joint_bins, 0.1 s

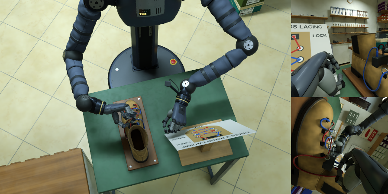R joints 19 29 -9 97 98 -65 -140, 579 -146 146, 82 50 -26, -51 86 3, 0, tips 17 37 106, 19 52 109, 6 45 62, -10 43 56, -22 42 51. L joints 67 33 -104 99 -32 -42 146, 599 -9 81, 41 -65 -64, -86 -4 -52, 5, tips 17 -33 106, 18 -62 108, 7 -43 74, -10 -40 66, -22 -39 60. Torso joints 703. Base. Camera 1085 -153 1589, -40 5 -92, 14 99 -1

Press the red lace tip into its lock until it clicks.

128 128 128 128 128 128 128 1 128 129 127 128 127 127 128 128 128 128 128 128 128 128 128 128 128 128 128 128 128 128 13 128 128 128 128 128 128 128 128 128 128 128 128 128 128 128 128 128 128 128
